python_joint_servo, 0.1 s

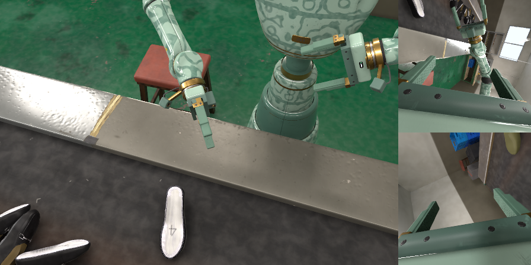R joints 86 42 -106 86 -15 -10 27, 651 -147 1213, 78 55 -30, -32 -7 -94, 110. L joints 75 50 -68 110 124 -48 67, 463 57 1330, 21 -89 -41, -1 -42 91, 110. Torso joints 527. Camera 1161 46 2015, -53 -23 -82, -33 94 -5
right.servo_j([1.494, 0.737, -1.850, 1.493, -0.254, -0.176, 0.475])
right.gripper.move(0.110)
left.servo_j([1.311, 0.873, -1.189, 1.921, 2.158, -0.835, 1.164])
left.gripper.move(0.110)
torso.move(0.527)

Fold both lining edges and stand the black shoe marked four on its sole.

right.servo_j([1.622, 0.691, -1.998, 1.428, -0.533, 0.074, 0.341])
left.servo_j([1.310, 0.873, -1.189, 1.921, 2.158, -0.835, 1.163])
